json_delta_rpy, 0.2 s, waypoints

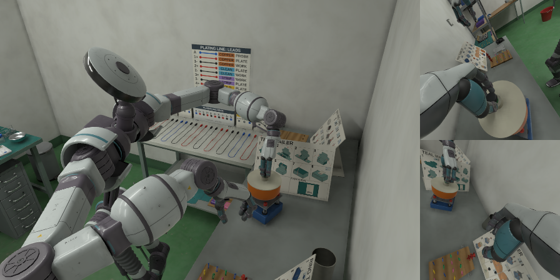R 546 -241 405, 0 0 -100, 87 50 0, 44, tips 21 26 153, 34 90 155, 9 91 155. L 633 229 265, 0 0 -100, 1 100 0, 22, tips 26 -37 153, 34 -82 155, 8 -76 154. Base. Camera 648 -963 1127, -20 84 -51, 98 21 -3

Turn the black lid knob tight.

{"right": {"position": {"x": 0.2, "y": -0.5, "z": -0.6}, "rotation": {"roll": 0.1, "pitch": 0.0, "yaw": 0.0}, "grip": 0.38, "thumb": {"thumb_x": 0.1, "thumb_y": -0.2, "thumb_z": 0.0}, "index": {"index_x": 0.0, "index_y": 0.5, "index_z": 0.0}, "middle": {"middle_x": 0.0, "middle_y": 0.4, "middle_z": 0.0}}, "left": {"position": {"x": -0.6, "y": -3.3, "z": 0.0}, "rotation": {"roll": 0.3, "pitch": 0.4, "yaw": -22.2}, "grip": 0.05, "thumb": {"thumb_x": -2.6, "thumb_y": -29.5, "thumb_z": -11.1}, "index": {"index_x": -2.2, "index_y": 19.3, "index_z": -6.1}, "middle": {"middle_x": 0.3, "middle_y": 9.4, "middle_z": -4.8}}, "base": {"forward": 0.0, "left": 0.1, "turn_left": 0.0}}
